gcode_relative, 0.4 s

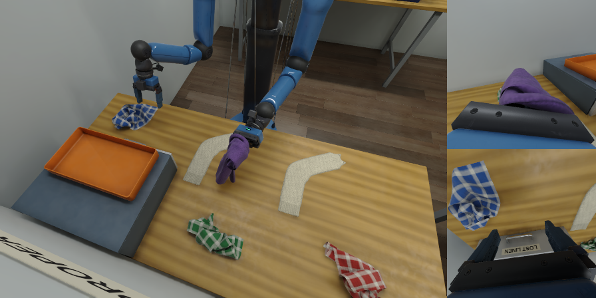R 452 -377 174, 31 0 -95, 0 100 0, 94. L 638 86 233, 97 -23 -7, -24 -94 -26, 7. Base. Camera 1004 201 885, -50 -21 -84, -33 94 -4

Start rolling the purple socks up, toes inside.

T2 G91 G1 X-2.4 Y-10.2 Z1.8 A-15.0 B3.3 C-2.1 S0.0
